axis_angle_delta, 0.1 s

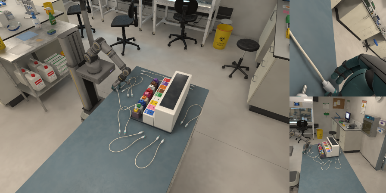R 407 -113 870, -12 10 -99, -65 -76 0, 26, tips 13 20 105, 20 58 106, 5 59 106. Base. Camera 1191 -990 1977, -34 60 -72, 88 48 -1

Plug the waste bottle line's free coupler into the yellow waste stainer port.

position: 0.0 0.0 -0.1; rotation: -0.89 -0.45 0.00 0.3; gripper: 2.2; thumb: 0.0 0.3 -0.1; index: 0.0 -0.3 0.0; middle: 0.0 -0.2 0.0
base: 0.0 0.0 0.0
